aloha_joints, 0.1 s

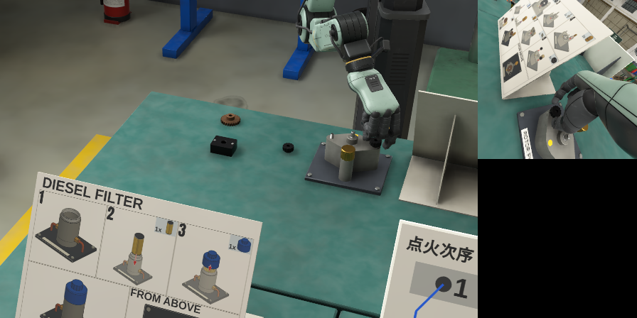R joints -97 -8 128 12 -83 -17, -29 399 92, 0 2 -100, -44 90 2, 15, tips 9 34 149, 30 81 150, 8 54 84, -13 50 74. Torso joints 727. Base. Camera 312 1957 1099, -1 -82 -57, -100 0 2
[-1.693, -0.140, 2.230, 0.204, -1.456, -0.296, 0.13, 0.009, 0.034, 0.149, 0.030, 0.081, 0.150, 0.008, 0.054, 0.084, -0.013, 0.050, 0.074, 0.727, 0.000, 0.000, 0.000]

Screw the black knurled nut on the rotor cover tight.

[-1.693, -0.140, 2.231, 0.204, -1.456, -0.295, 0.01, 0.001, 0.044, 0.149, 0.038, 0.072, 0.150, 0.008, 0.054, 0.083, -0.013, 0.050, 0.075, 0.727, 0.000, 0.000, -0.001]
